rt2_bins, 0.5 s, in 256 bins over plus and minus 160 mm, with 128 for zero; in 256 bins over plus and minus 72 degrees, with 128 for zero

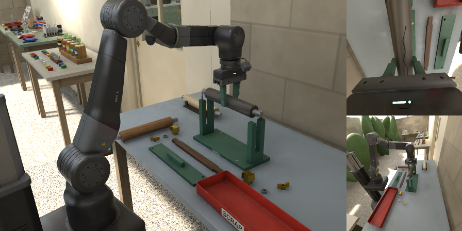R 592 -92 194, 0 0 -100, -99 16 0, 43. Base. Camera -256 -797 619, 59 71 -40, 75 -66 -6

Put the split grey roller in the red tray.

0 110 109 167 128 128 128 178 128 128 128
